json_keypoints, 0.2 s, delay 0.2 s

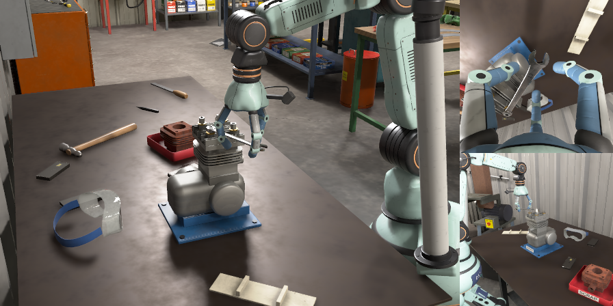R 312 236 253, 1 0 -100, 35 94 0, 63, tips 0 -40 146, 34 20 146, -34 20 146. Base. Camera -22 1242 711, 32 -86 -41, -94 -34 0
{"arm": {"points": [310.9, 236.3, 373.3, 297.0, 196.7, 253.4, 326.6, 274.7, 253.2], "thumb": [0.0, -39.9, 146.5], "index": [34.3, 19.7, 146.4], "middle": [-34.4, 19.7, 146.4]}, "base": [0.0, 0.0, 0.000]}

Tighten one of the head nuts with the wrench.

{"arm": {"points": [344.3, 275.0, 372.8, 314.8, 245.0, 252.9, 374.2, 303.8, 252.7], "thumb": [0.0, -40.0, 146.5], "index": [34.5, 19.7, 146.3], "middle": [-34.7, 19.8, 146.3]}, "base": [0.0, -0.2, 0.000]}
